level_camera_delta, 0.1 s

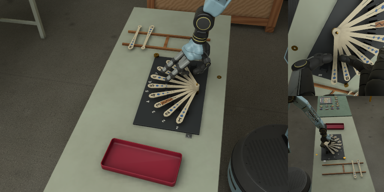R 178 950 1071, -13 99 -5, -95 -13 -29, 19, tips 0 -22 158, 30 125 157, 0 20 160, -30 124 158. Camera 1008, -2 71 70, 100 4 0

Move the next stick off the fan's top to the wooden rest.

R500502500500500500498t500502500i500501500m500498500r500501499
